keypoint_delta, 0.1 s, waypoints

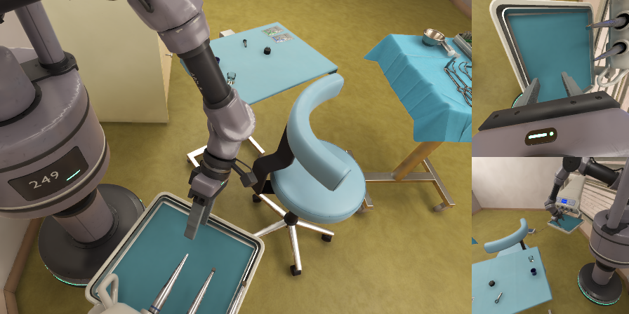R -26 617 257, -22 85 -48, -37 -53 -76, 53. Camera 665, 8 80 60, 99 -11 0

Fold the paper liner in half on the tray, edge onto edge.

R482497463534508570526550554
